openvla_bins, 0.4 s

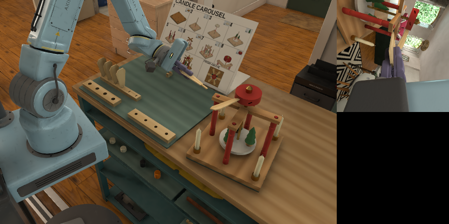R 60 -117 891, 75 61 -24, 47 -75 -46, 2. Base. Camera 710, 1 -76 -65

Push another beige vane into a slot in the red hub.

155 139 106 90 135 95 0 128 128 128
